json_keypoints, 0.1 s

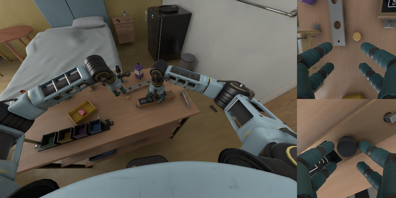R 479 -107 57, 1 0 -100, -39 -92 0, 34, tips 19 -25 131, 19 25 131, -19 25 131, -19 -24 131. L 517 93 150, 42 -13 -90, -90 -21 -38, 41, tips 19 28 131, 19 -28 131, -19 -28 131, -19 28 131. Base. Camera 126 -10 568, 57 -8 -82, -14 -99 0
{"right": {"points": [478.0, -107.0, 176.9, 489.3, -81.9, 57.0, 467.9, -131.9, 56.9], "thumb": [18.6, -25.4, 131.2], "index": [18.6, 25.2, 131.3], "middle": [-18.6, 24.7, 130.8], "ring": [-18.6, -24.4, 131.0]}, "left": {"points": [467.5, 109.5, 257.9, 490.1, 87.0, 138.3, 544.6, 99.8, 161.5], "thumb": [18.6, 28.5, 131.2], "index": [18.6, -28.4, 131.0], "middle": [-18.6, -28.4, 130.8], "ring": [-18.6, 28.2, 130.9]}, "base": [0.0, 0.0, 0.000]}

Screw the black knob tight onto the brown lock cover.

{"right": {"points": [477.7, -120.2, 177.3, 469.7, -93.7, 57.4, 486.4, -145.7, 57.2], "thumb": [18.6, -25.9, 131.1], "index": [18.6, 25.5, 131.2], "middle": [-18.6, 24.5, 130.9], "ring": [-18.6, -24.3, 130.9]}, "left": {"points": [467.6, 109.4, 257.8, 489.9, 86.9, 138.1, 544.9, 99.8, 161.6], "thumb": [18.6, 28.4, 130.4], "index": [18.6, -28.2, 130.8], "middle": [-18.6, -28.1, 130.8], "ring": [-18.6, 28.2, 130.8]}, "base": [0.1, -0.1, 0.000]}
